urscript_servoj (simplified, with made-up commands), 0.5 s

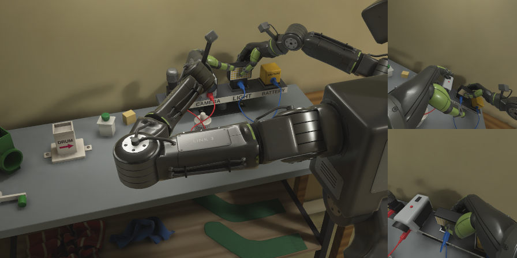R joints 68 6 -60 65 48 -54 63, 643 101 144, -2 59 -81, 100 1 -1, 22, tips 16 27 124, 19 64 125, 3 64 125, -13 64 121, -29 60 109. L joints 45 84 -43 130 45 -33 121, 492 240 280, 45 -79 -41, -87 -49 0, 92, tips 15 7 124, 24 -101 126, 6 -100 125, -10 -40 66, -21 -39 60. Torso joints 393. Base. Camera -593 619 926, 76 -22 -61, -28 -96 0
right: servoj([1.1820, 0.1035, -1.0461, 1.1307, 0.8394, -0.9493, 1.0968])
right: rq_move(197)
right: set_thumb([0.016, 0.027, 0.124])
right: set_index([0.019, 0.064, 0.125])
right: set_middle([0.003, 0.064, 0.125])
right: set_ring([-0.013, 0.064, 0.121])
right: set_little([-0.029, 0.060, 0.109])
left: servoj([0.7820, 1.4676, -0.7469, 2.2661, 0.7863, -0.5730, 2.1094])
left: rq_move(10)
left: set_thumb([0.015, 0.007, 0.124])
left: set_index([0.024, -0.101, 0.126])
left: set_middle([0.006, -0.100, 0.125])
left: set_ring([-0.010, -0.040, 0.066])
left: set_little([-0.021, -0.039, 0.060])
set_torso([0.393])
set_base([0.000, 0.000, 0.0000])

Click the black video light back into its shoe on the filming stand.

right: servoj([1.1815, 0.1009, -1.0460, 1.1264, 0.8370, -0.9470, 1.0991])
right: rq_move(152)
right: set_thumb([0.016, 0.016, 0.124])
right: set_index([0.019, 0.076, 0.125])
right: set_middle([0.003, 0.076, 0.126])
right: set_ring([-0.013, 0.073, 0.122])
right: set_little([-0.028, 0.073, 0.109])
left: servoj([0.7809, 1.4681, -0.7469, 2.2666, 0.7846, -0.5725, 2.1101])
left: rq_move(9)
left: set_thumb([0.015, 0.008, 0.124])
set_base([0.000, 0.000, 0.0001])
